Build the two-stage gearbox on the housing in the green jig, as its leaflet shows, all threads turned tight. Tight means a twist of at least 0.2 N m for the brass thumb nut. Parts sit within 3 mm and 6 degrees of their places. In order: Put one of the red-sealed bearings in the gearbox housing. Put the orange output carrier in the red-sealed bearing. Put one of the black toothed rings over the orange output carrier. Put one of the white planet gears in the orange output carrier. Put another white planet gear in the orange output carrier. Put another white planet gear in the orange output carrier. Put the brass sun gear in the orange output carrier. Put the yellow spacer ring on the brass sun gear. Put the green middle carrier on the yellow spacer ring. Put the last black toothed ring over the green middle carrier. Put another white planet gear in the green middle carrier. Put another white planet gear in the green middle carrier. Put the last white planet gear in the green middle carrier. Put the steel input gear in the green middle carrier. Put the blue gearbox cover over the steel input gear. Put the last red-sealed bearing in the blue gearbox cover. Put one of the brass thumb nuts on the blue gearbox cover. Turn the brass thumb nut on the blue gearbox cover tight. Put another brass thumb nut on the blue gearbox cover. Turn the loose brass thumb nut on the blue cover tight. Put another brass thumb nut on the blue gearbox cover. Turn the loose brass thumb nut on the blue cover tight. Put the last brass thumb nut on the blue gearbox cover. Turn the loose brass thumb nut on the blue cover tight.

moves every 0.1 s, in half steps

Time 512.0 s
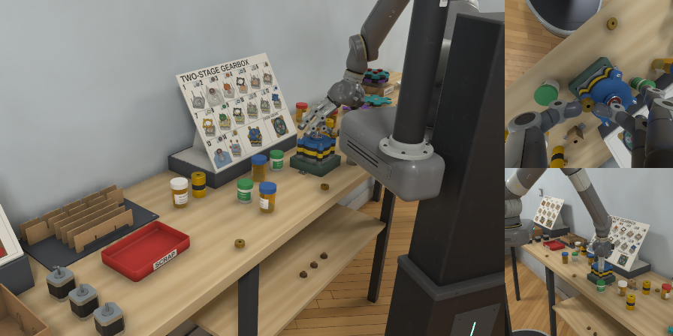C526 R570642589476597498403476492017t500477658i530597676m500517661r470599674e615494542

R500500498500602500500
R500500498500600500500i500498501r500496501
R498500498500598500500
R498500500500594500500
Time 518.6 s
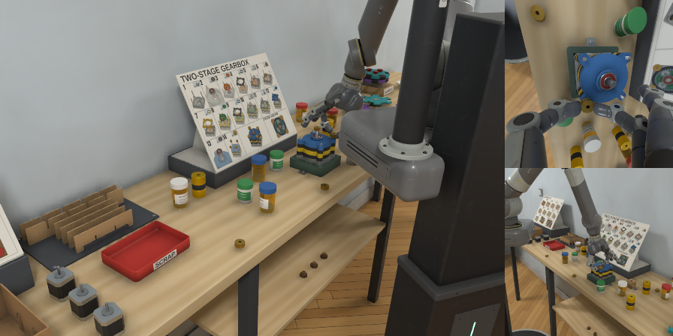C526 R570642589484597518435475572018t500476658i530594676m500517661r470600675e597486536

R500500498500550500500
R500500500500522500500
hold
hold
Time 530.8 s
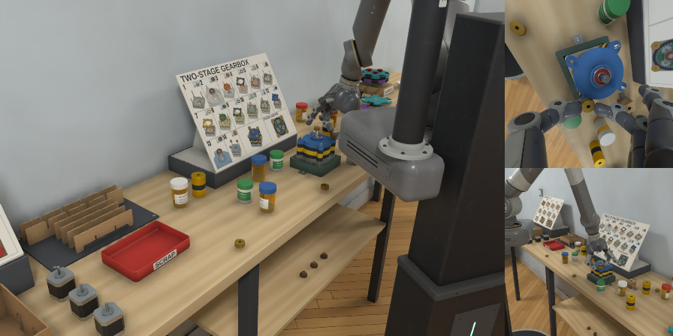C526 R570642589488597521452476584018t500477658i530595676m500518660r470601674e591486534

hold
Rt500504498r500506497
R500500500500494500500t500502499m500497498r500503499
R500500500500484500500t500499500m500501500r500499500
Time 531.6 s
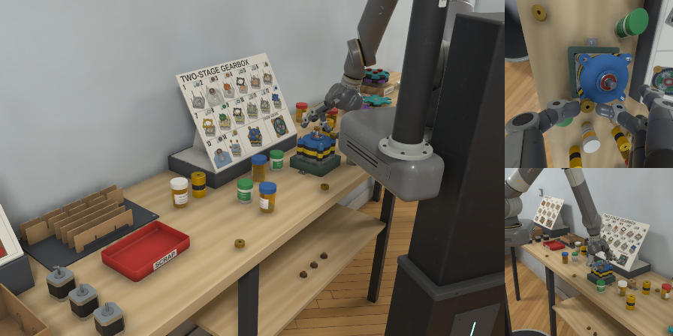C526 R569642589481597515423476559023t500474658i530595676m500521660r470601675e602488537

R502500500498398500500t500500499i500511494r500509494
R500500500498392500500t500501500i500516491r500515489
R500500502498392502500i500515491r500513491
R500500502498392502500i500516489r500518487e540542527
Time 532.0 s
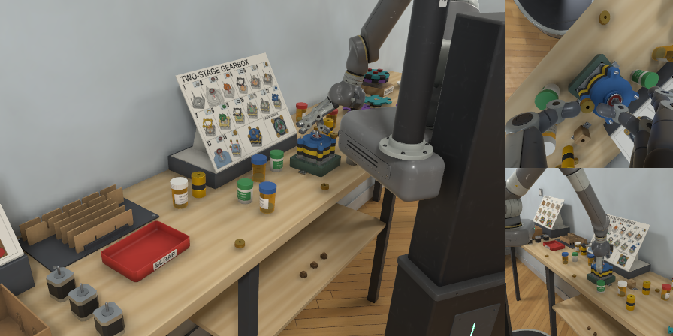C526 R569642589476597496404476485025t500474658i530610668m500523660r470609669e617495542

R500500502500390500500i500513490
R498500500500390500500i500510493r500509492
R500502500498392498500r500505496
R500502500500392498500r500505496
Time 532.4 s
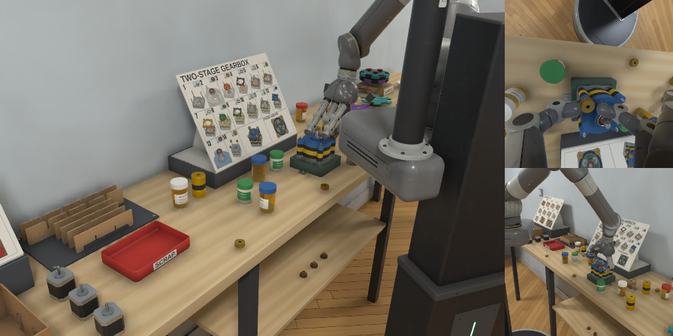C526 R570642589487597480448476418025t500475658i530625657m500523660r470619662e620503548

R498502500500392498500r500505496
R496500499500402498500i500500499
R498500498500424498500r500501499
R498500498500450498500i500503497r500501499
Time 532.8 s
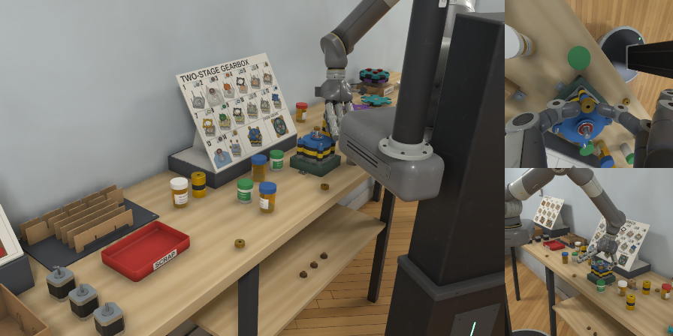C526 R570642589504597476516476404025t500475658i530621660m500523660r470623659e615507551

R500500500r500502498
R500500500500496500500i500505496
R500500500i500505496
Ri500502498r500503497
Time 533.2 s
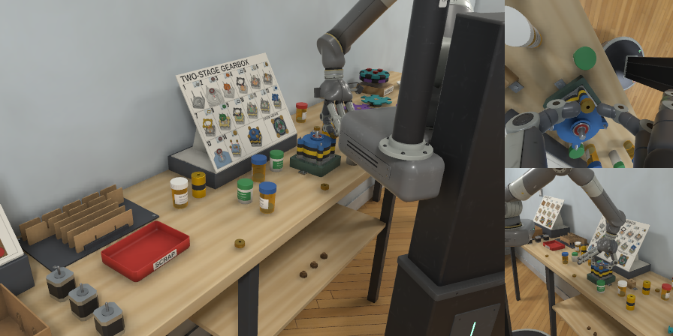C526 R570642589506597477526476406025t500475658i530625657m500523660r470623659e614507552

Rt500505500m500495500r500502498
hold
Rm500495500
Rt500499500m500495500
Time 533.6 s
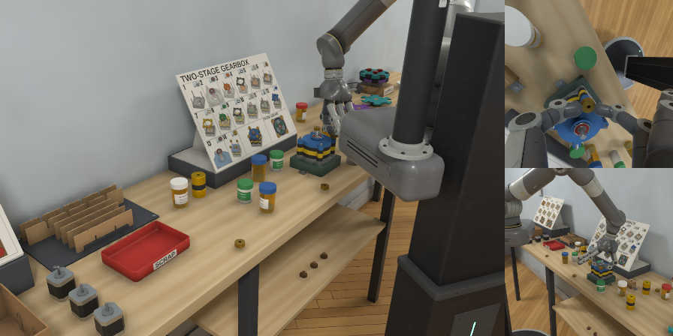C526 R570642589506597477525476406017t500478658i530622659m500518661r470622660e614507552

Rm500498500
Rt500501499i500502498m500497498r500502498
Rt500504498i500499501m500495497r500499501
Rt500506497i500494505m500493496r500495504
R500500500500504500500i500492507r500492506
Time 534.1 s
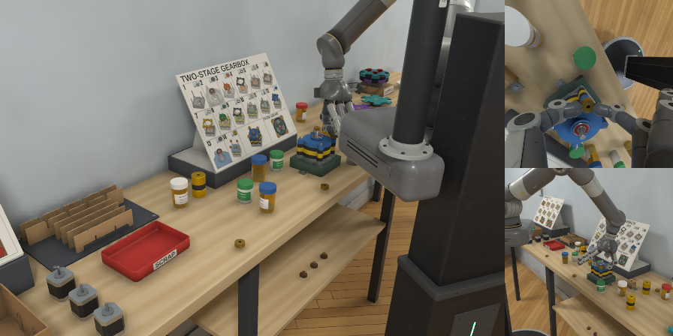C526 R570642589506597477525476406017t500477658i530618663m500517660r470618663e614507552

R500500500500508500500i500491507m500492496r500492506
R500500500500524500500i500493505r500492506
R500500500500546500500i500495503r500492505
R500500500500568500500
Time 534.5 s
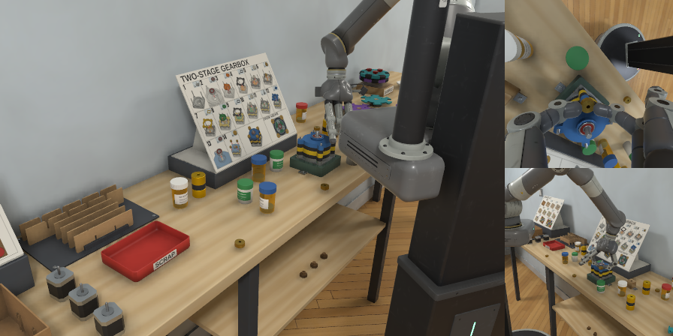C526 R570642589500597476500476403017t500477658i530606672m500517660r470607670e615507551

R500500500500588500500
R500500500500598500500i500503498r500495503
R500500500500602500500r500493504
R500500500500602500500
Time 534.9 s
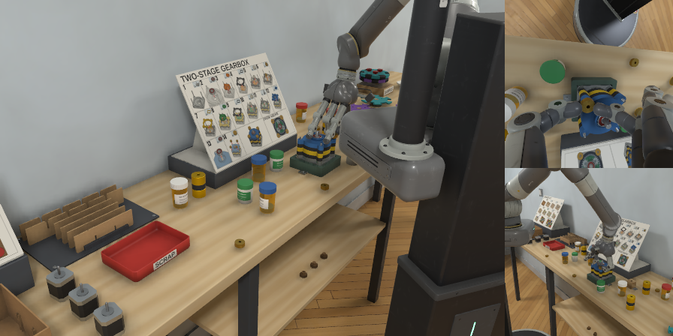C526 R570642589483597483432476430017t500477658i530604673m500517660r470601674e619503547

R500500498500602500500
R500500498500602500500
R500500498498600500500
R500500498498600500500
